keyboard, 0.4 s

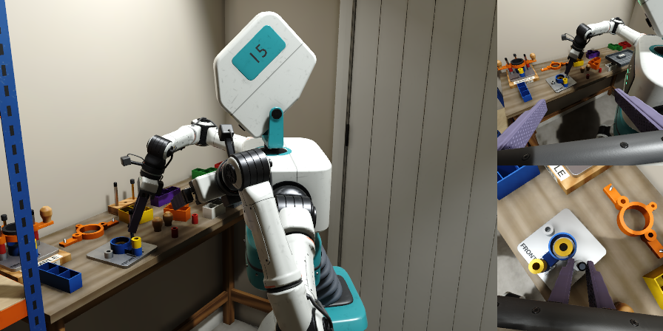R -348 610 1418, -35 93 -9, -23 0 97, 23. L -92 367 1035, -36 46 81, 86 -16 47, 128. Base. Camera 1515, 0 28 96, 100 0 0

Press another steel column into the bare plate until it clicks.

R> a1 r69 w2 z7
